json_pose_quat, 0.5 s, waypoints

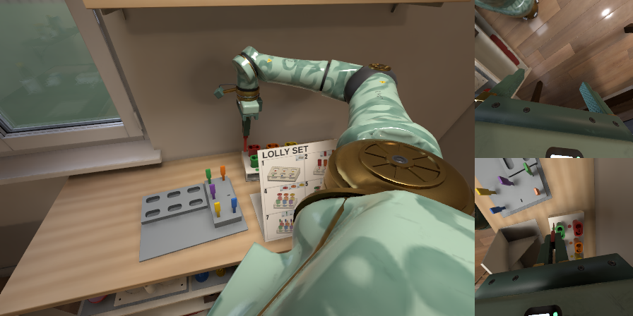R 395 -523 1042, 0 1 -100, 72 -70 -1, 7. L 323 430 799, 0 0 -100, 0 100 0, 110. Base. Head -54 43. Camera 102 -67 1415, 43 -60 -68, -81 -58 0
{"right": {"position": [0.395, -0.523, 1.042], "rotation": [0.006, -0.921, -0.390, -0.001], "gripper": 0.007}, "left": {"position": [0.323, 0.430, 0.799], "rotation": [0.000, 0.000, -1.000, 0.000], "gripper": 0.110}, "base": [0.000, 0.000, 0.000], "head": [-0.946, 0.746]}

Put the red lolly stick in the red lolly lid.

{"right": {"position": [0.409, -0.611, 1.029], "rotation": [-0.003, -0.931, -0.365, 0.000], "gripper": 0.000}, "head": [-0.945, 0.746]}
